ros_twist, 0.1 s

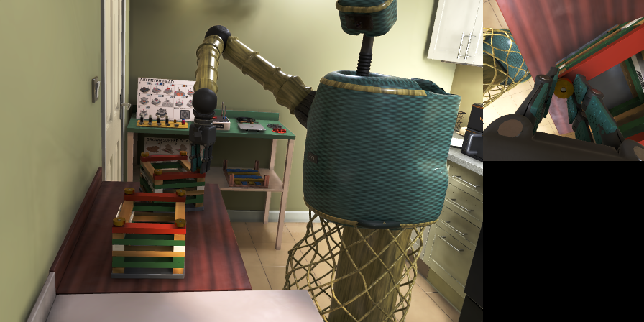R 527 -198 165, 0 0 -100, 67 -74 0, 25. Base. Camera 990 1166 626, -40 -87 -29, -92 39 9

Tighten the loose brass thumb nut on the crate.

twist: {linear: {x: 0.000, y: 0.000, z: 0.000}, angular: {x: 0.00, y: 0.00, z: -1.97}}
gripper: {position: 0.000}
cmd_vel: {linear: {x: 0.000, y: 0.000}, angular: {z: 0.00}}
